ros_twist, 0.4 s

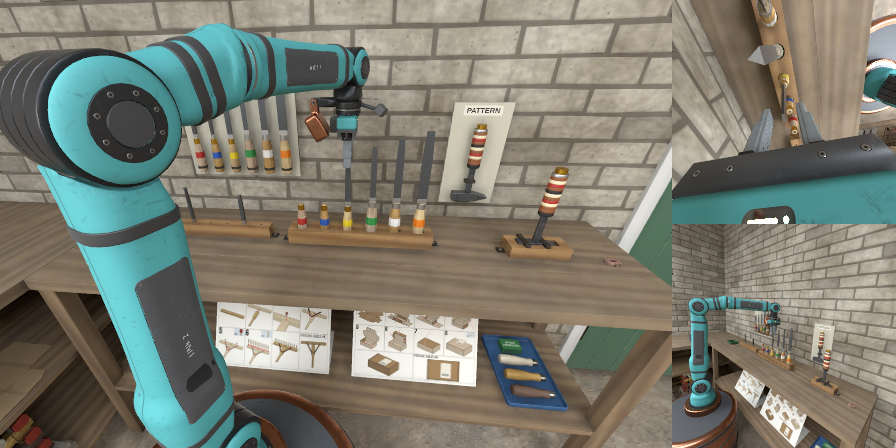R 445 -411 256, 0 0 -100, -92 40 0, 34. Camera -296 -140 507, 83 -26 -49, -31 -95 -1

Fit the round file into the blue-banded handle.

twist: {linear: {x: 0.088, y: 0.189, z: 0.013}, angular: {x: 0.00, y: 0.00, z: 0.00}}
gripper: {position: 0.034}
